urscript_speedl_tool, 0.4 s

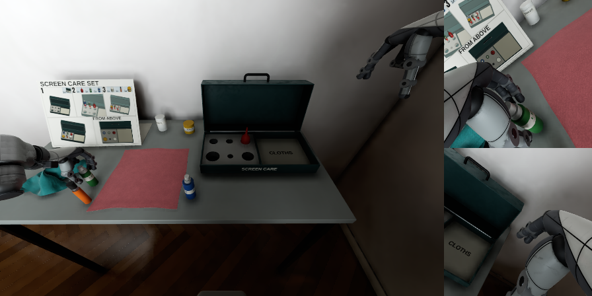R 389 146 402, 0 100 0, 0 0 100, 104, tips 9 -10 133, 26 112 135, 7 113 135, -11 43 71. L -494 461 374, 0 100 0, 0 0 -100, 45, tips 14 -20 134, 26 -81 135, 7 -82 135, -11 -43 71. Base. Head 0 42. Camera 524, 0 67 74, 100 0 0

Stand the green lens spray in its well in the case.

speedl(in_tool([0.000, 0.000, 0.000, 0.00, 0.00, 0.00]), a=5) # right
rq_move(0) # right
set_thumb([0.000, 0.000, 0.000]) # right
set_index([0.000, 0.000, 0.000]) # right
set_middle([0.000, 0.000, 0.000]) # right
set_ring([0.000, 0.000, 0.000]) # right
speedl(in_tool([0.000, 0.000, 0.000, 0.00, 0.00, 0.00]), a=5) # left
rq_move(169) # left
set_thumb([-0.001, -0.007, 0.000]) # left
set_index([0.000, 0.010, 0.000]) # left
set_middle([0.000, 0.013, 0.000]) # left
set_ring([0.000, 0.000, 0.000]) # left
set_base([0.000, 0.000, 0.000])
set_head([0.00, 0.00])
